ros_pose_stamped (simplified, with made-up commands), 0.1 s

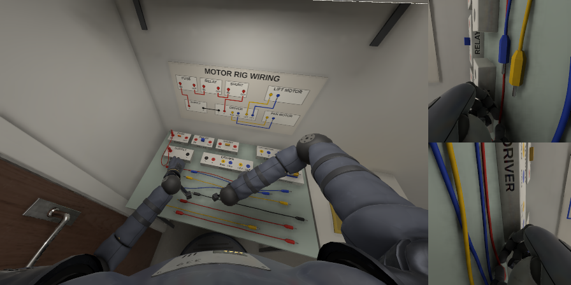R 391 -203 2, -6 -71 -70, 100 -9 0, 0, tips 17 37 106, 19 57 108, 6 43 74, -10 40 66, -21 39 60. L 503 201 2, 39 59 -71, -84 54 0, 0, tips 17 -36 106, 18 -59 108, 6 -43 74, -10 -40 66, -22 -39 60. Base. Camera 125 -3 676, 62 -2 -78, -4 -100 0
right_pose: {position: {x: 0.3913, y: -0.2025, z: 0.0021}, orientation: {x: 0.681, y: 0.623, z: -0.283, w: 0.261}}
right_gripper: {position: 0.0000}
right_thumb: {thumb_x: 0.0174, thumb_y: 0.0370, thumb_z: 0.1064}
right_index: {index_x: 0.0186, index_y: 0.0569, index_z: 0.1078}
right_middle: {middle_x: 0.0064, middle_y: 0.0433, middle_z: 0.0742}
right_ring: {ring_x: -0.0099, ring_y: 0.0402, ring_z: 0.0663}
right_little: {little_x: -0.0215, little_y: 0.0391, little_z: 0.0597}
left_pose: {position: {x: 0.5033, y: 0.2015, z: 0.0020}, orientation: {x: -0.442, y: 0.811, z: 0.182, w: 0.338}}
left_gripper: {position: 0.0000}
left_thumb: {thumb_x: 0.0173, thumb_y: -0.0363, thumb_z: 0.1063}
left_index: {index_x: 0.0183, index_y: -0.0585, index_z: 0.1078}
left_middle: {middle_x: 0.0064, middle_y: -0.0433, middle_z: 0.0740}
left_ring: {ring_x: -0.0099, ring_y: -0.0401, ring_z: 0.0659}
left_little: {little_x: -0.0216, little_y: -0.0391, little_z: 0.0598}
base: {forward: 0.0000, left: 0.0000, turn_left: 0.000}

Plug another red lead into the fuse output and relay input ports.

right_pose: {position: {x: 0.3908, y: -0.2019, z: -0.0006}, orientation: {x: 0.680, y: 0.625, z: -0.283, w: 0.259}}
right_thumb: {thumb_x: 0.0175, thumb_y: 0.0371, thumb_z: 0.1063}
right_index: {index_x: 0.0191, index_y: 0.0520, index_z: 0.1080}
right_middle: {middle_x: 0.0063, middle_y: 0.0434, middle_z: 0.0744}
right_ring: {ring_x: -0.0099, ring_y: 0.0402, ring_z: 0.0664}
right_little: {little_x: -0.0212, little_y: 0.0392, little_z: 0.0598}
left_pose: {position: {x: 0.5023, y: 0.2016, z: -0.0007}, orientation: {x: -0.442, y: 0.811, z: 0.183, w: 0.336}}
left_gripper: {position: 0.0003}
left_thumb: {thumb_x: 0.0173, thumb_y: -0.0364, thumb_z: 0.1063}
left_index: {index_x: 0.0187, index_y: -0.0541, index_z: 0.1079}
left_middle: {middle_x: 0.0063, middle_y: -0.0433, middle_z: 0.0742}
left_ring: {ring_x: -0.0099, ring_y: -0.0402, ring_z: 0.0660}
left_little: {little_x: -0.0215, little_y: -0.0391, little_z: 0.0599}
